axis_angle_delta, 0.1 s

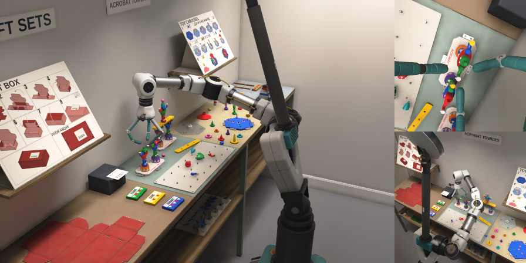R 692 80 117, 1 4 -100, 98 -19 1, 45, tips 0 -29 167, 26 15 168, -25 14 167. Camera -229 1682 1002, 35 -84 -40, -92 -39 0

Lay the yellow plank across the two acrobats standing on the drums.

position: -1.2 -5.1 0.6; rotation: -0.07 0.07 -1.00 12.0; gripper: 4.6; thumb: 0.0 0.0 0.0; index: 0.0 0.0 0.0; middle: 0.0 0.0 0.0
